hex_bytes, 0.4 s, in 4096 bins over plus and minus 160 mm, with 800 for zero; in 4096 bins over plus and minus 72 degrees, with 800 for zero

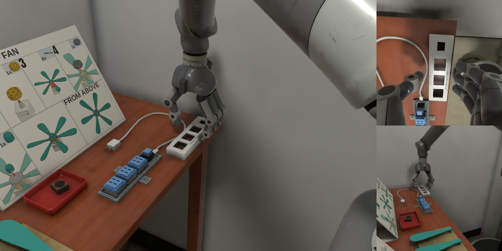R 22 495 787, -1 100 0, 88 1 -47, 68, tips 0 -47 176, 30 44 178, 0 44 178, -30 44 178. Camera 547, 1 54 84, 100 -2 0

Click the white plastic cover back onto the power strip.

7FB80390D8008008008D5800800800800800800800800800800800800
